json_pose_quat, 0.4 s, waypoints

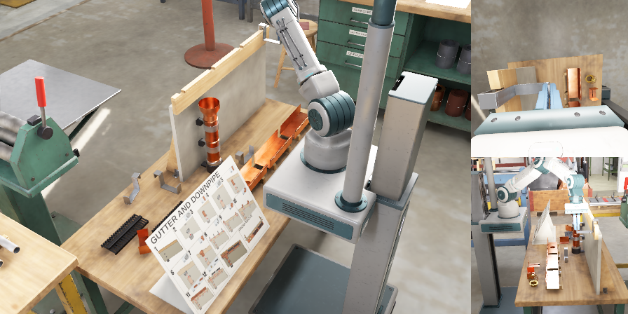R 495 -528 375, 1 -20 -98, -100 0 -1, 4. Base. Camera -312 1072 1211, 43 -64 -64, -85 -53 -4
{"arm": {"position": [0.495, -0.528, 0.375], "rotation": [0.069, 0.703, -0.704, 0.073], "gripper": 0.004}, "base": [0.000, 0.000, 0.000]}

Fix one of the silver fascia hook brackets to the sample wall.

{"arm": {"position": [0.496, -0.525, 0.366], "rotation": [0.051, 0.704, -0.706, 0.056], "gripper": 0.000}, "base": [0.000, 0.000, 0.001]}
